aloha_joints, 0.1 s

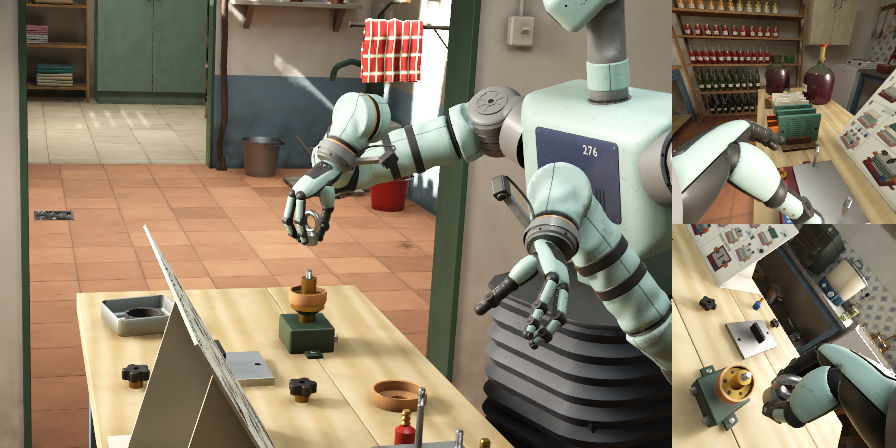R joints 62 47 -31 120 89 -127 101, 526 -147 165, 0 0 -100, 100 6 0, 17, tips 13 22 105, 19 51 106, 4 51 105. L joints 39 33 4 119 43 -135 150, 574 375 191, 71 -7 -70, -10 -100 0, 81, tips 13 10 103, 18 -89 104, 3 -90 105. Torso joints 182. Base. Camera 1381 1291 571, -52 -83 -23, -85 52 5
[0.683, 0.579, 0.064, 2.077, 0.758, -2.361, 2.617, 1.00, 0.013, 0.010, 0.103, 0.018, -0.089, 0.104, 0.003, -0.090, 0.105, 1.088, 0.818, -0.545, 2.088, 1.546, -2.211, 1.761, 0.21, 0.013, 0.022, 0.105, 0.019, 0.051, 0.106, 0.004, 0.051, 0.105, 0.182, 0.000, 0.000, 0.000]

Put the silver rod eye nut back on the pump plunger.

[0.679, 0.581, 0.061, 2.076, 0.756, -2.354, 2.617, 1.00, 0.013, 0.010, 0.103, 0.018, -0.089, 0.104, 0.003, -0.089, 0.105, 1.111, 0.729, -0.532, 2.005, 1.502, -2.159, 1.595, 0.03, 0.015, 0.035, 0.102, 0.017, 0.041, 0.103, 0.004, 0.048, 0.104, 0.183, 0.000, 0.000, 0.000]
